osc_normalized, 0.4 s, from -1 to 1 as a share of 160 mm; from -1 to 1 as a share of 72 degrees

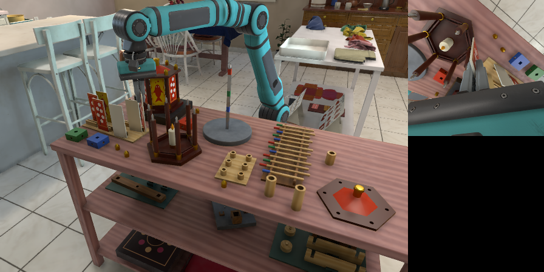R 817 -343 976, 0 0 -100, 69 -72 0, 3. Camera 1522 172 1336, -79 -33 -51, -38 93 0

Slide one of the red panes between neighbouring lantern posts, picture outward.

[0.014, 0.024, -0.189, 0.000, -0.001, -0.010, 1.00]
